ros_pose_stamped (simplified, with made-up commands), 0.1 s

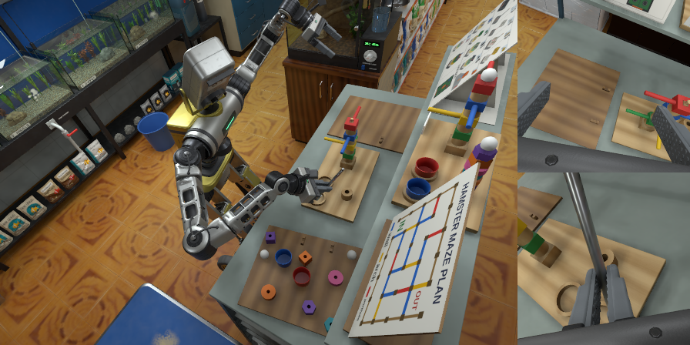R 510 -126 146, 61 53 -58, 56 -81 -16, 9. L 434 319 408, 77 0 -64, 1 -100 0, 110. Base. Camera 647 -769 1010, -34 57 -75, 92 35 -16
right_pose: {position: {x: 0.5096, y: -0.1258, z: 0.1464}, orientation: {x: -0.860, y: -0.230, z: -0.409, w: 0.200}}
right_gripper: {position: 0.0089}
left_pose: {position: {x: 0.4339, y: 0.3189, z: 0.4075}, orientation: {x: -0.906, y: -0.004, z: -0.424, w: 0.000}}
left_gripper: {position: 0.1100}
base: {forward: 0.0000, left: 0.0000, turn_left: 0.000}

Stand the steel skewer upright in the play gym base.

right_pose: {position: {x: 0.5122, y: -0.1052, z: 0.1484}, orientation: {x: -0.816, y: -0.256, z: -0.468, w: 0.222}}
right_gripper: {position: 0.0000}
